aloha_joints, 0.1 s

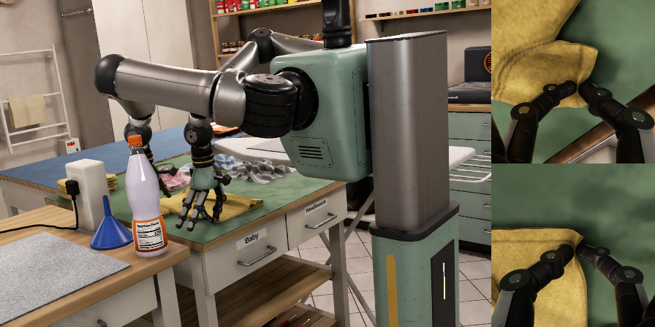R joints 110 -12 -114 94 -64 18 105, 415 106 879, 0 -6 -100, 0 100 -6, 0, tips 0 -8 145, 23 102 129, 0 10 147, -23 102 130. L joints 107 24 -123 84 -62 18 95, 613 162 879, 4 -6 -100, -56 82 -7, 0, tips 0 14 145, 23 -99 132, 0 -4 147, -23 -102 129. Torso joints 691. Base. Camera -607 1011 1347, 68 -70 -24, -73 -67 -10
[1.867, 0.420, -2.143, 1.458, -1.078, 0.310, 1.651, 0.00, 0.000, 0.014, 0.145, 0.023, -0.099, 0.132, 0.000, -0.004, 0.147, -0.023, -0.102, 0.129, 1.919, -0.207, -1.988, 1.644, -1.123, 0.318, 1.841, 0.00, 0.000, -0.008, 0.145, 0.023, 0.102, 0.129, 0.000, 0.010, 0.147, -0.023, 0.102, 0.130, 0.691, 0.000, 0.000, 0.000]

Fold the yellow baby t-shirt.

[1.860, 0.419, -2.145, 1.454, -1.074, 0.309, 1.648, 0.00, 0.000, 0.010, 0.145, 0.023, -0.103, 0.129, 0.000, -0.003, 0.146, -0.023, -0.102, 0.129, 1.917, -0.207, -1.989, 1.643, -1.120, 0.317, 1.840, 0.00, 0.000, -0.010, 0.145, 0.023, 0.102, 0.129, 0.000, 0.004, 0.147, -0.023, 0.103, 0.129, 0.691, 0.000, 0.000, 0.000]
